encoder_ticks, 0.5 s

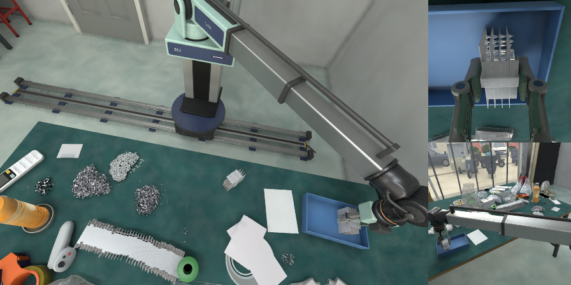R joints -43 90 278 287 0 -90 47, 794 704 49, 0 0 -100, 6 100 0, 36. Torso joints 530. Base. Camera 982 235 693, -50 -4 -86, -19 98 7
1554,3076,278,287,2049,1020,2582,36,530,0,0,2048

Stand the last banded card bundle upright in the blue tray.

1554,3083,278,287,2048,1013,2583,62,530,0,0,2048
